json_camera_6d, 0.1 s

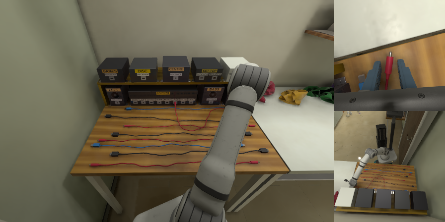R 484 1 857, 37 74 56, -17 65 -75, 28. Base. Head -21 41. Camera 1359, 0 -76 -66
{"arm": {"position": [0.484, 0.001, 0.857], "rotation": [0.915, -0.182, -0.361, -0.165, 0.646, -0.745], "gripper": 0.028}, "base": [0.000, 0.000, 0.000], "head": [-0.371, 0.715]}

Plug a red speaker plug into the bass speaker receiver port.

{"arm": {"position": [0.484, 0.002, 0.857], "rotation": [0.915, -0.182, -0.361, -0.165, 0.646, -0.745], "gripper": 0.000}, "base": [0.000, 0.000, 0.000], "head": [-0.370, 0.715]}
